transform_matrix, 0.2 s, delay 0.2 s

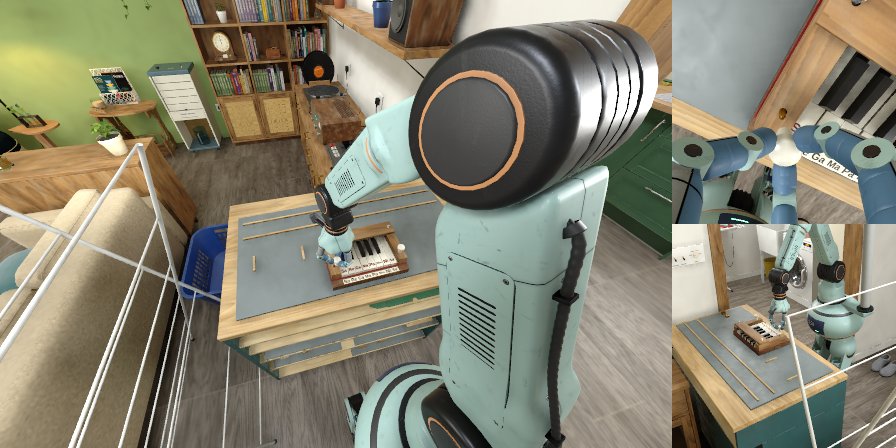R 395 100 113, 1 0 -100, 1 -100 0, 15, tips 0 -14 145, 14 8 145, -14 9 145. Base. Head -14 49. Camera 44 191 687, 64 -16 -75, -25 -97 0
matrix: 1.000 0.010 0.007 0.395 0.010 -1.000 -0.004 0.100 0.007 0.004 -1.000 0.113; gripper: 0.015; thumb: 0.000 -0.014 0.145; index: 0.014 0.008 0.145; middle: -0.014 0.009 0.145
base: 0.000 0.000 0.000
head: -0.250 0.851

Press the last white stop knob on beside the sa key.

matrix: 1.000 0.010 0.007 0.402 0.010 -1.000 -0.004 0.106 0.007 0.004 -1.000 0.104; gripper: 0.033; thumb: 0.000 0.017 0.122; index: -0.026 -0.013 0.107; middle: 0.024 -0.014 0.107
